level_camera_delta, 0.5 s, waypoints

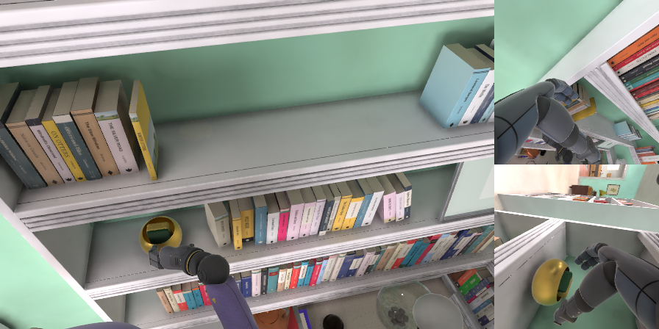R -212 809 448, -18 58 79, -98 -7 -17, 80, tips 17 -7 105, 26 89 106, 7 89 106. L -492 241 256, 97 9 21, 23 -33 -92, 83, tips 17 11 104, 26 -92 107, 7 -92 107. Camera 2058, -1 73 69, 100 1 0

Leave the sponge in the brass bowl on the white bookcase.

R533499458506500501502t500496499i500502500m500502500 L500500501
